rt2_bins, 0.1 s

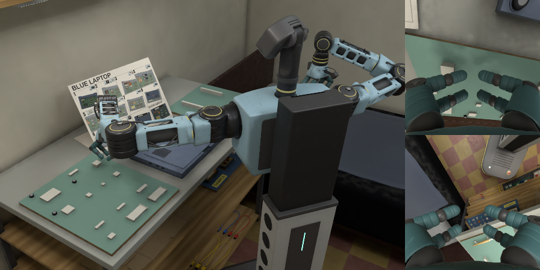R 300 -283 1037, 0 -1 -100, -25 97 -1, 34, tips 19 -25 110, 19 25 109, -19 25 109, -19 -25 110. L 345 557 871, -16 14 -98, -63 -78 -1, 15, tips 19 16 109, 19 -15 109, -19 -15 109, -19 15 109. Base. Camera -915 587 1740, 81 -26 -53, -31 -95 0

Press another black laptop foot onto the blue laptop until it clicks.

0 128 128 128 128 128 128 177 128 128 128 128 128 128 128 128 128 128 128 128 128 128 128 128 128 128 221 128 128 128 128 128 128 128 128 128 128 128 128 117 143 124
